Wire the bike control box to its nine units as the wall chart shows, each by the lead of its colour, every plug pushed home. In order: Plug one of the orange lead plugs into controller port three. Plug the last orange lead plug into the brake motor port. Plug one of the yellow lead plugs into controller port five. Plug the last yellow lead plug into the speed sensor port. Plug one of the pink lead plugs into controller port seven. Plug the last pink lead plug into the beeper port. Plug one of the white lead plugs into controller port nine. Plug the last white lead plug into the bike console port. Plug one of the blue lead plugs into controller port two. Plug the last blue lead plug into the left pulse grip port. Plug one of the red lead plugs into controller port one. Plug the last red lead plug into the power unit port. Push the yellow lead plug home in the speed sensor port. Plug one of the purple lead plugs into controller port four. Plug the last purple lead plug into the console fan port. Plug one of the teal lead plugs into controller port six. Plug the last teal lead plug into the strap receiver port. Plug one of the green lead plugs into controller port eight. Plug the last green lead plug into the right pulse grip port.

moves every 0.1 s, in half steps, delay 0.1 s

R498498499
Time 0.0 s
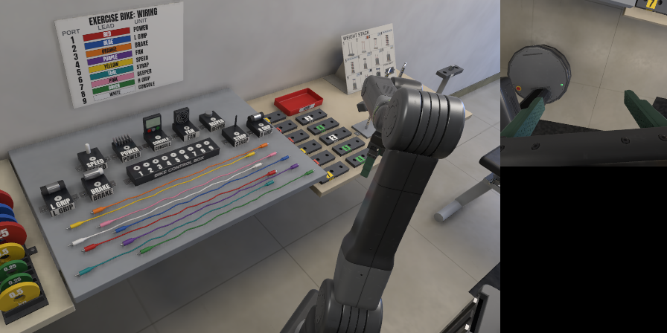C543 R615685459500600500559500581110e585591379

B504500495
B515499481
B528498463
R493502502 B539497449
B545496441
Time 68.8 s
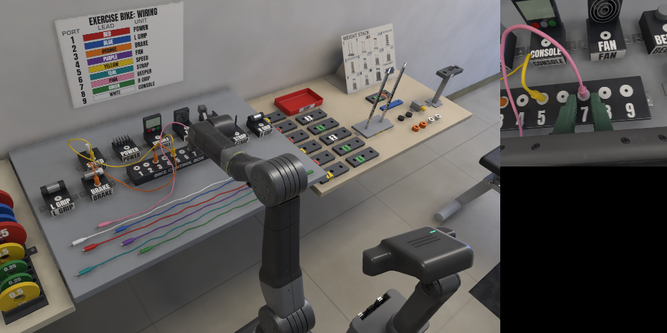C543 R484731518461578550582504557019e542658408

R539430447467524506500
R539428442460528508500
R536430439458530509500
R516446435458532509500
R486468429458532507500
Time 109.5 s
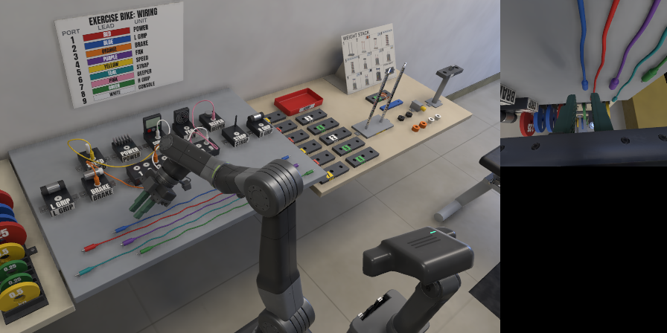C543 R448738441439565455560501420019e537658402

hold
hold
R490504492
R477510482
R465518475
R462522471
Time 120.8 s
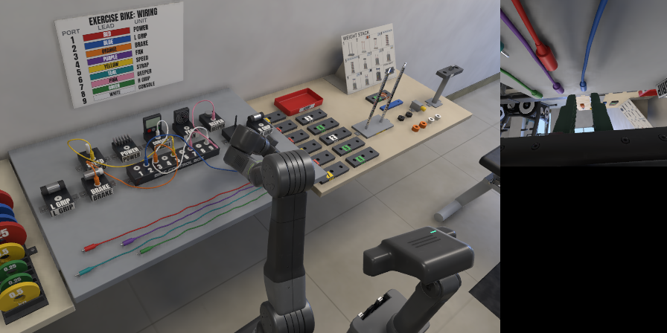C543 R563739523562565545442500581019e547661418

R527512518
R535518525
R534520523
R523520514
R511516505
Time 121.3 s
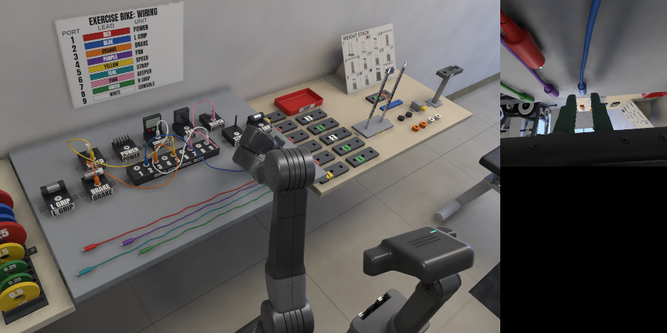C543 R570743528562565544442500581019e548663423

R504512502
R502508501
R501504498
hold
hold
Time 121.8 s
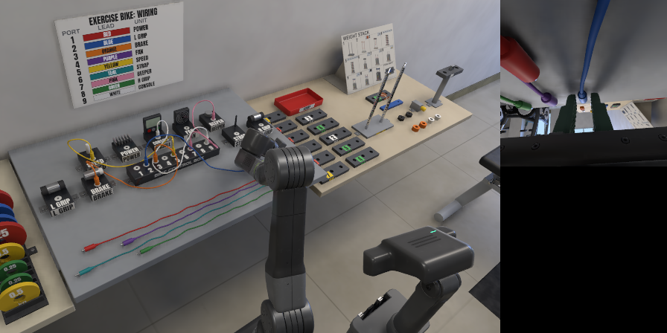C543 R571746529562565545442500581019e548664425

R501498498500500500481
hold
hold
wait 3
R498492499502500501500
R496484498502504505500
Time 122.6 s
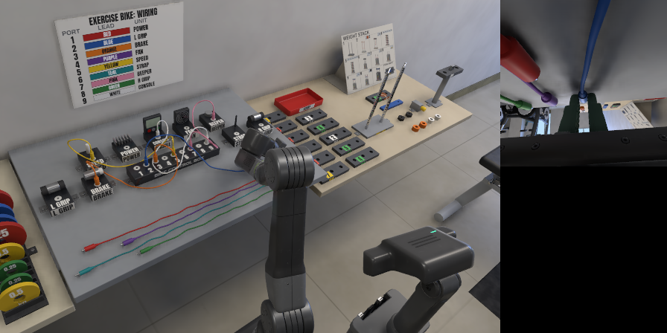C543 R571746529562565545442500581011e548664425

R489472500503510514500
R481462503504516523500
R474456505506524533500
R468456504506528539500
R465454505506528543500
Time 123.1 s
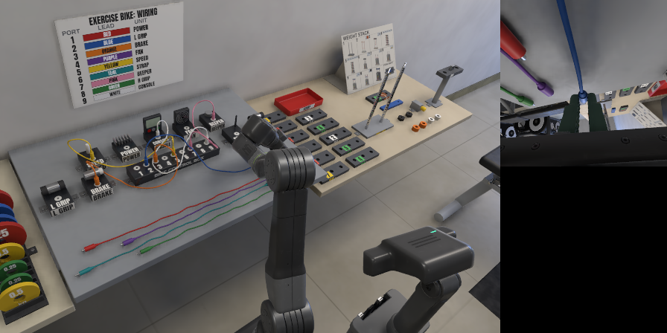C543 R567738530555573540454488588011e548663423

R465452507506530543500
R464452505505530541500
R458454498506528539500
R443454481506524533500
R426454463504518528500
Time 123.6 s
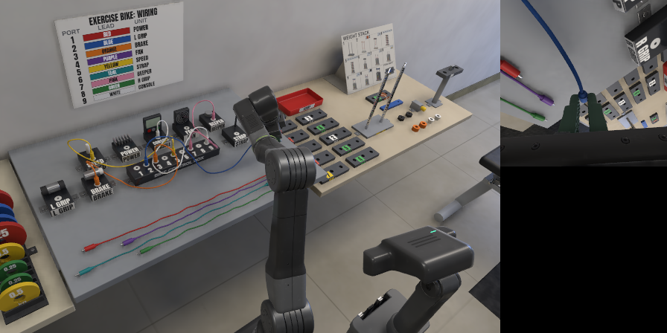C543 R555724531530590532491470595011e549662421

R411456448504516523500
R404458439504514521500
R401458436502514520500
R402458434502514520500
R399460435503512519500
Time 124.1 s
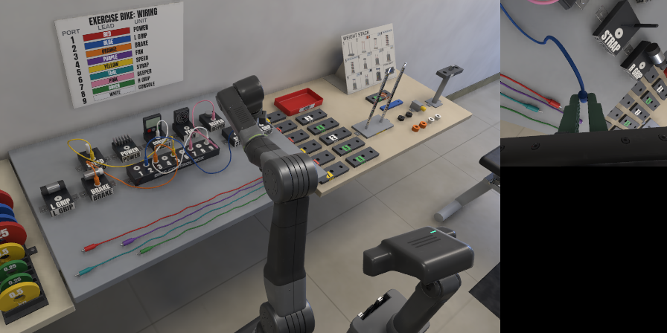C543 R529713516515594531513467593011e547658408

R399464435503512519500
R396476436502514520500
R394486437502514520500
R392494436502512520500
R392498436502512520500
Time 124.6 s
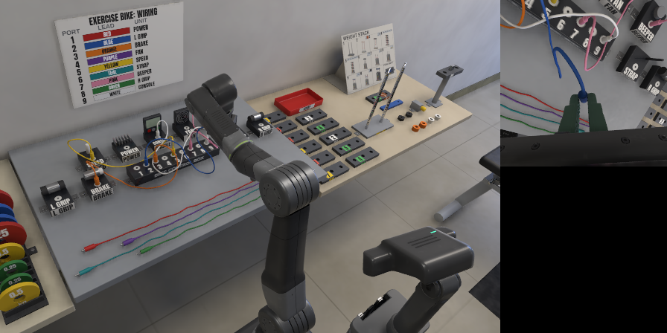C543 R503706500504594533529467590011e545656400

R390498436502514520500
R390498436502514520500
R392500436502512520500
R391500438502512520500
R389498438502514520500
